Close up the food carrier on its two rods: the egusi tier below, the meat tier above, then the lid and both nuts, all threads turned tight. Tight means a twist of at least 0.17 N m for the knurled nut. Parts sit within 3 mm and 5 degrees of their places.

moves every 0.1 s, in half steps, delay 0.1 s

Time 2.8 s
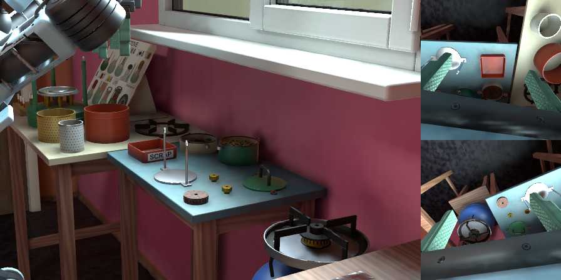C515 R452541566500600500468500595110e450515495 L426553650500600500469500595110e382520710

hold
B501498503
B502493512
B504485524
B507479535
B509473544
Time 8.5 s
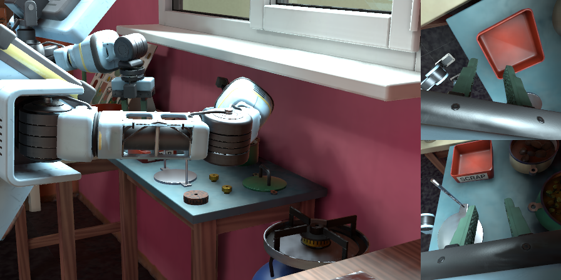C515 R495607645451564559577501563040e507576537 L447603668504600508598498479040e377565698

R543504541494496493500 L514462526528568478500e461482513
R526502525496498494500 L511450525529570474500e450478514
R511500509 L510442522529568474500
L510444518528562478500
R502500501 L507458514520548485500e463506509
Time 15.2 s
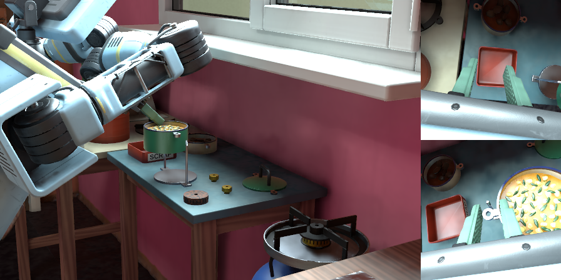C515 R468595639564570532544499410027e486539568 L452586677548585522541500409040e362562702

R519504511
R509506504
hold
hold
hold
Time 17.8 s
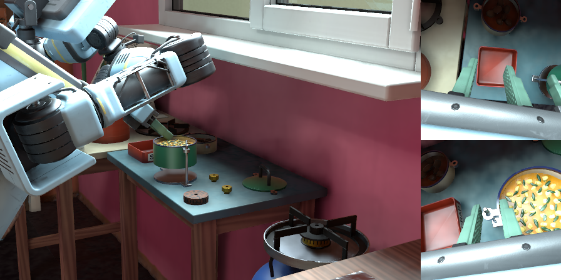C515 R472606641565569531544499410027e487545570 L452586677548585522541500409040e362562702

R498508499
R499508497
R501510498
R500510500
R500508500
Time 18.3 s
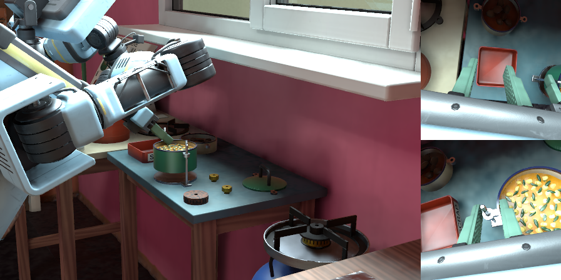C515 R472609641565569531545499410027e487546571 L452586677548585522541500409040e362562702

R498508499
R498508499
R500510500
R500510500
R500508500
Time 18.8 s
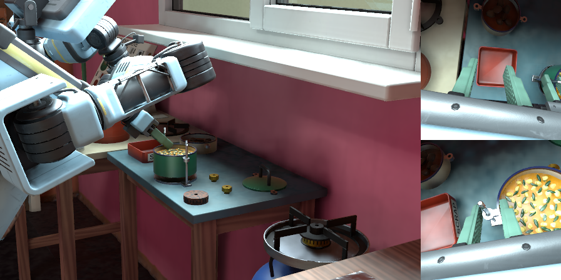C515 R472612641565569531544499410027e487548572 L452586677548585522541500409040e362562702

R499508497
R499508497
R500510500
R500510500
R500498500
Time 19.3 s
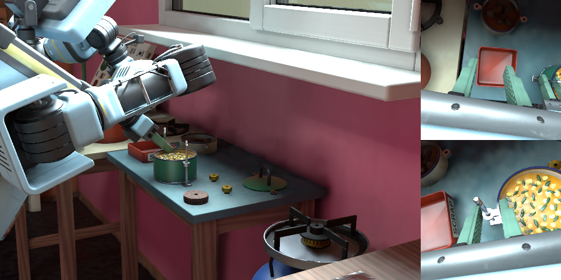C515 R472615641565569531544499410027e487550572 L452586677548585522541500409040e362562702

hold
hold
hold
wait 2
R500500500500500500511
hold
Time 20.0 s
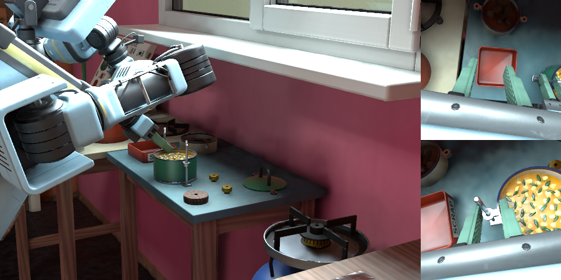C515 R472615641565569531545499410027e488550572 L452586677548585522541500409040e362562702

hold
hold
R498498499 L502502501
R491488496 L515512500502500496500
R483478490 L533524500503500493500
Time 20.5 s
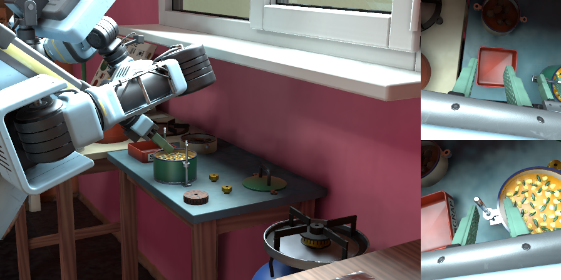C515 R471613640565569532545499410038e487549572 L453587677549584522541500409040e362563702

R479472484 L556540502505502489500
R479470479 L576554502506502487500
R483468466498502504500 L585562501507502485500
R490464449497504507540 L589564499507500485500
R515462432497506507540 L591560498505500489500
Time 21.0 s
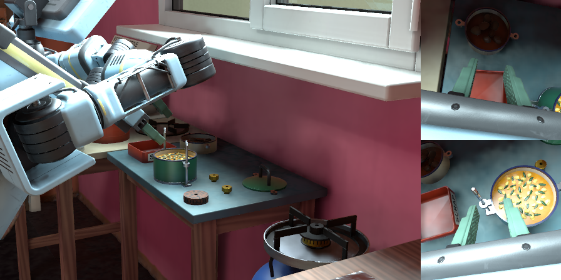C515 R466606634564571531544499410038e487545570 L471600677557578525540500409040e371570700

R545462426497510507540e538474421 L592556500
R565464429498512505530e540476408 L592550500496500509500
R574468435498512504500e537484405 L584540499491498520500
R580478435498510504500 L564526499492498518500
R584488437498510504500 L542518499494500513500
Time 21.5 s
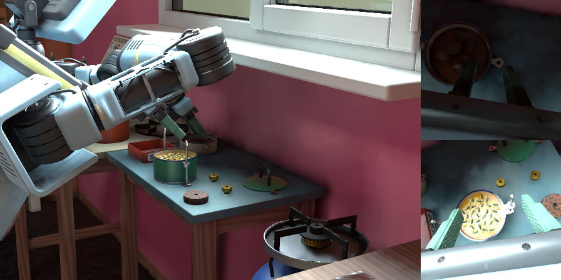C515 R481596615562575523535500406088e497540549 L495613677552582523541500409040e391576691

R585498438498510505500 L522508501497500507500
R585506440497508507500e521522402
R584516441496506509500e514522401
R586522442498506510500e507526407
R585526444499506508500
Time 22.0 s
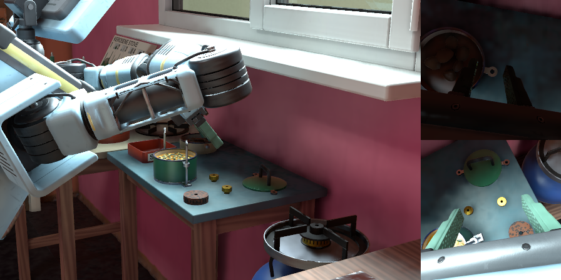C515 R504598598558580517529499404088e504545521 L499615677548585522541500409040e398576686

R583528443499506508500
R579528446497506507500
R573526452497504507500
R556520464499504506500
R538512475
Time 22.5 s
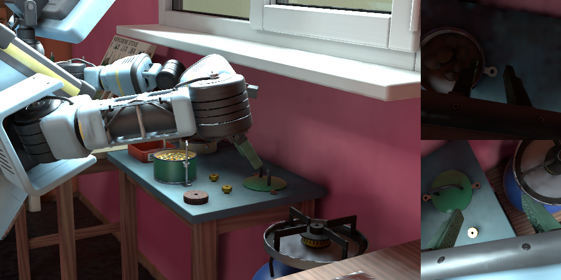C515 R525605584552584513524500403088e504554501 L499615677548585522541500409040e398576686

R518506489 L500500500
Re498494499
hold
R499498502500500500500
L500502500
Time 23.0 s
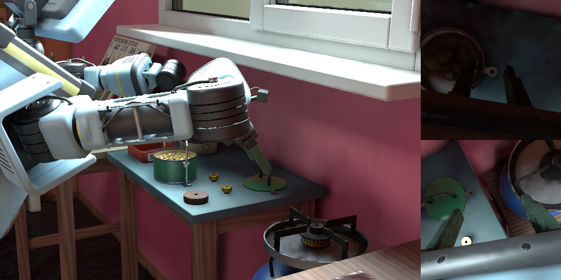C515 R529606582552585512523500403088e503555498 L499615677548585522541500409040e398575686

L503506499
L504512500500502500500
L503520499
L500522500
L500520500
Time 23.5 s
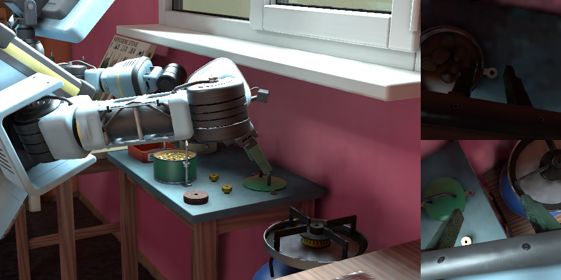C515 R529606582552585512523500403088e503555498 L499619677548585521541500409040e398578686

L500514500
L500510500
hold
hold
L500500500500500500460
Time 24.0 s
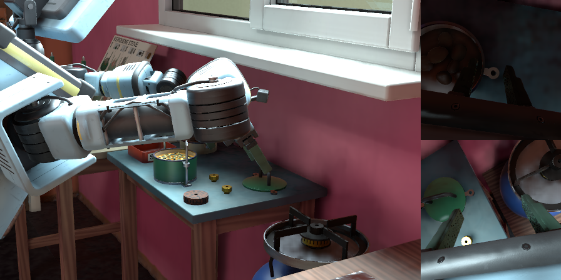C515 R529606582552585512523500403088e503555498 L499621677548585521541500409040e398579686

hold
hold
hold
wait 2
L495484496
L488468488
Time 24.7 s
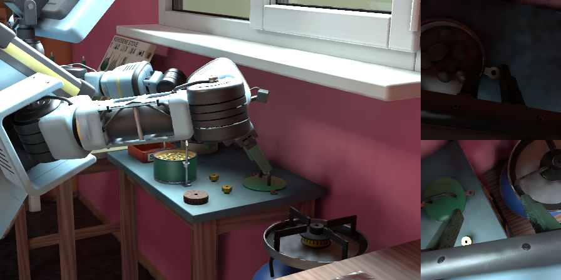C515 R529606582552585512523500403088e503555498 L499621677548585521541500409027e398578686

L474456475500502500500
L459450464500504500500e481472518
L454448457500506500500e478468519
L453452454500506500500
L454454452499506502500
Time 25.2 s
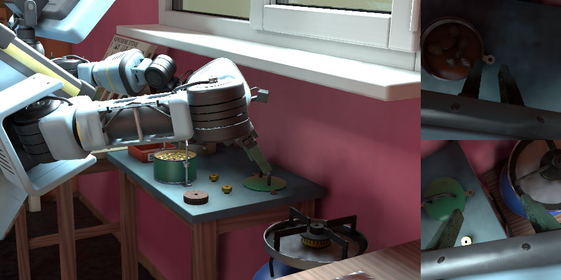C515 R529606582552585512523500403088e503555498 L490608668549585520537500407010e392572690

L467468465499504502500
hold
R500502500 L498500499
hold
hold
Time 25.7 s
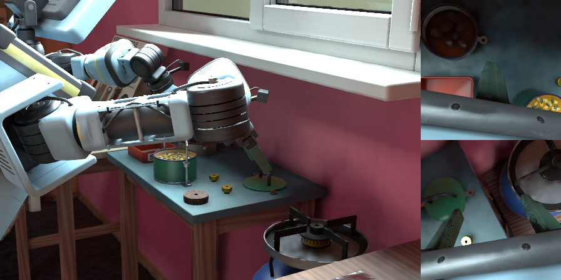C515 R529606582552585512523500403088e503555498 L484603662549585519535500406000e391570691

L507506508500500500540
L518516515
L530528525
L538534533500502500500
L541538536
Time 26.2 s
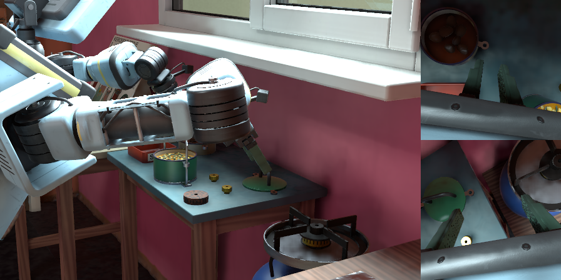C515 R529606581552585512523500403088e503555498 L489607666549585518535500406038e393572690

L539536535501502498500
L530528527
L519518517
L509506509
L504502502
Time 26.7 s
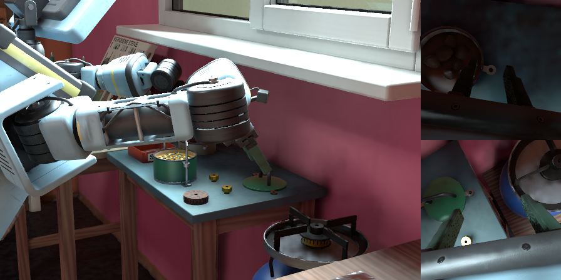C515 R529606581552585512523500403088e503555498 L497614673550585518534500406040e396576688

hold
hold
L501506498
L501514498
L501522498
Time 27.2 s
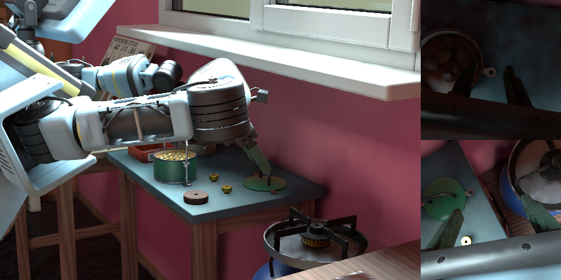C515 R529606581552585512523500403088e503555498 L497615673550585518534500406040e396576687

L500522500
L500520500
L500514500
L500508500
L500504500
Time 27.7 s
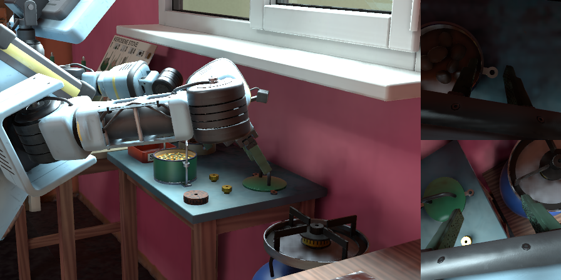C515 R529606581552585512523500403088e503555498 L497620673550585518534500406040e396579687

hold
L500500500500502500460
hold
hold
hold
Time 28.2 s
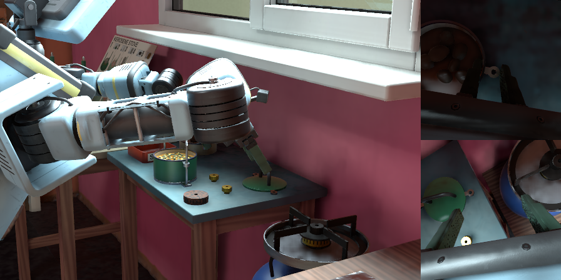C515 R529606581552585512523500403088e503555498 L497620673550585517533500406027e396579687

hold
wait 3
L494484495
L485466489
L471448478502502501500
L457442465500504500500e479466517
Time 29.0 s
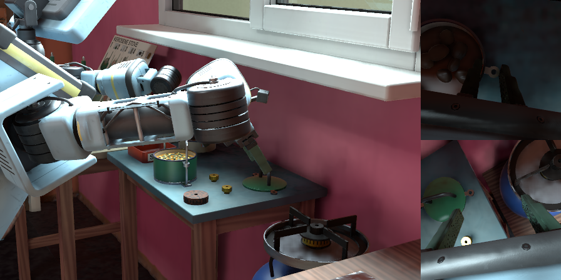C515 R529606582552585512523500403088e503555498 L496617672550585517533500406027e395578688

L449440457500506500500
L448442454500508500500
L453444450
L456444447499506502500
L461446441
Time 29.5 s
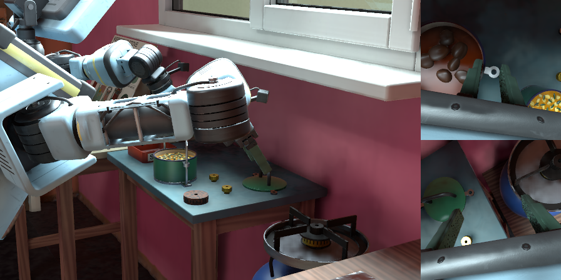C515 R529606582552585512523500403088e503555498 L483602661551584515529499404027e389570692

L466448434
L473452428502498501500
L479454425502494501500
L487458422500492500500e540458465
L493464420500492500500
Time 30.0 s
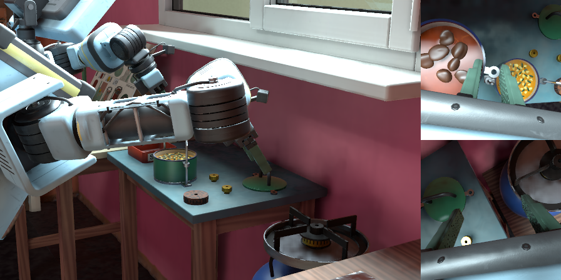C515 R529606581552585512523500403088e503555498 L474588642550585515529500404027e394561688

L495468419500492500500
L499474416500492500500
L503494416500490500500
L509512418503490499500
L514536431503490499500
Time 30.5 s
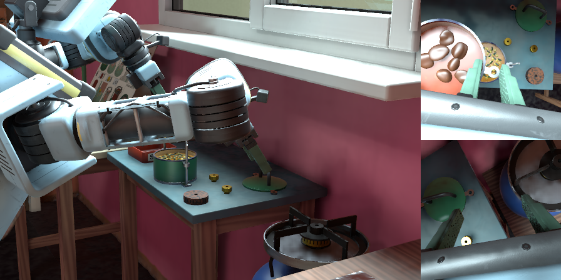C515 R529606581552585512523500403088e503556498 L473581620549585519537500407027e408553674

L517554448500488500500
L517552464500490500500
L513536477500494500500
L505518489
hold
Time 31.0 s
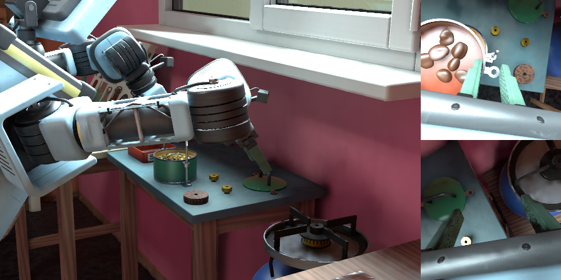C515 R529606581552585512523500403088e503556498 L477593607547585524545500411027e417556663

hold
L512500508
L526504514502498501500
L534506518
L534506518501498498500
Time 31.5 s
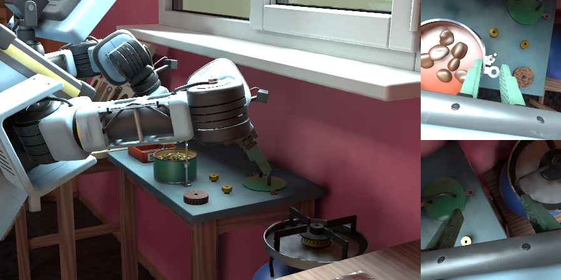C515 R529606581552585512523500403088e503556498 L480594608547585524546500411027e418557662

L525506513
L513508506
L504506502
hold
hold
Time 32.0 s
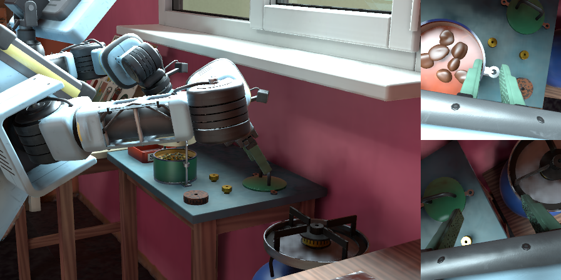C515 R529606581552585512523500403088e503556498 L485596610547585525547500412027e418559662

hold
L500502500
L500504500
L500506500
L500506500
L500506500
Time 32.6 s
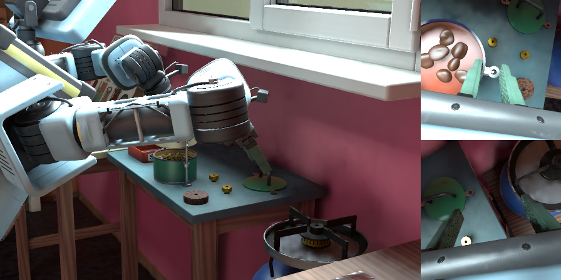C515 R529606581552585512523500403088e503556498 L485597610547585525547500412027e418559662

L500506500
L500508500
L500508500
L498510499
L498510499
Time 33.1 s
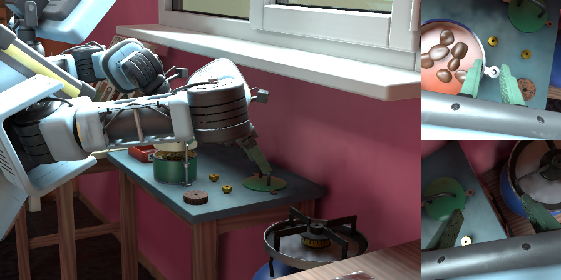C515 R529606581552585512523500403088e503556498 L486599610547585525547500412027e418561662

L500510500
L500510500501500503500
L500510500e501500498
L498512499e500500500
L498510499e499504502
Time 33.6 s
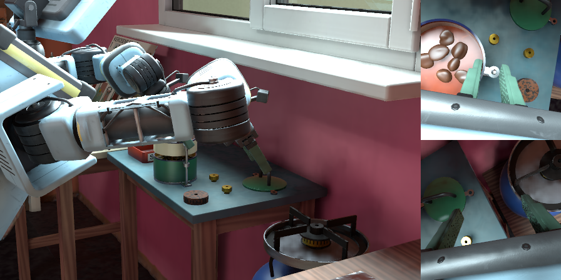C515 R529606581552585512523500403088e503555498 L486603610546585525547500412027e418562662

L500510500e499504502
L500510500e500502500
L500510500
L500510500
L500500500
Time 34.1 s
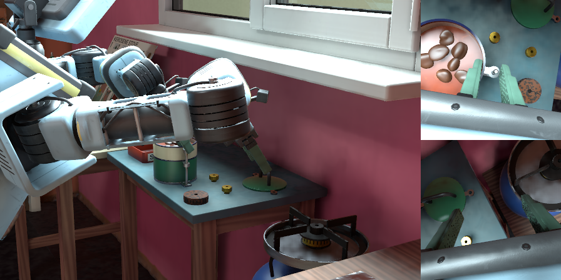C515 R529606581552585512523500403088e503555498 L485605610546585525547500412027e418563662

hold
hold
hold
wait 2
L500500500500500500511
hold
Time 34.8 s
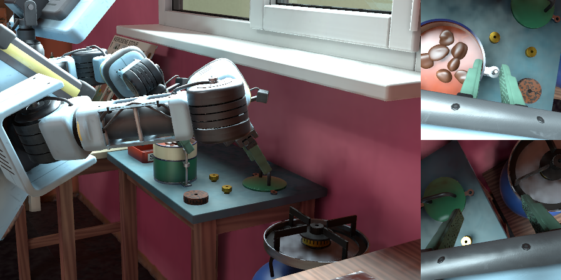C515 R529606581552585512523500403088e503555498 L485605610546585525547500412027e418563662

hold
hold
R500500504 L498496499
R502504519501498498500 L491488496
R502508538502496496500 L484480493
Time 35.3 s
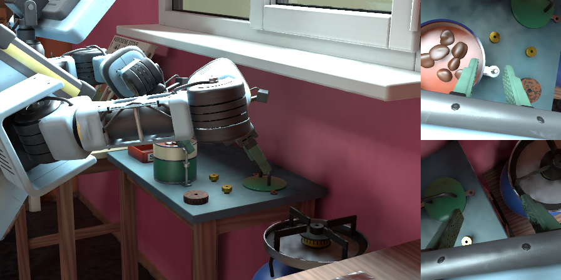C515 R529606582552585512523500403088e503555498 L485604610546585525547500412038e418563662

R503512561501494494500 L483476494
R505512577501492492500 L480476500
R506514588501492492500 L480478511
R510516590502496495500e508500585 L480478524497500501500
R515520579500502500500e504500579 L476478538496500505500
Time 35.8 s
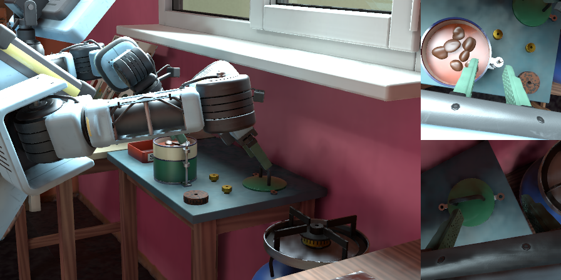C515 R530610602556581517529500404088e506556514 L480598611546585525547500412038e417559664

R518520563499504506500e501502566 L469476554497498507500
R519518541498504510500e499506546 L464472569496500509500
R514514522498504510500 L463470582496500509500
R507504510 L463470586496500509500
L460470587496500509500
